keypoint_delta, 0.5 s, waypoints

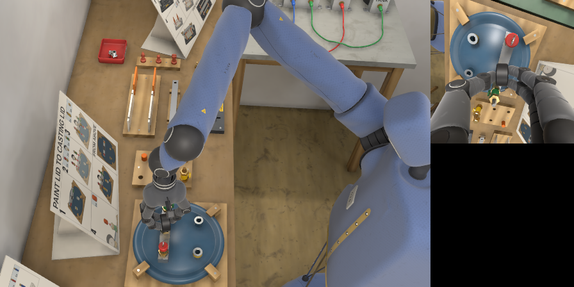R -52 1249 750, 0 100 0, -98 0 -20, 18, tips 0 -21 176, 15 19 178, -15 19 178. Base. Camera 1389, 5 77 64, 100 -7 0

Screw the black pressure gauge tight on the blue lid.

R500480500509500510491500490t500494501i500507500m500507500 B500500500
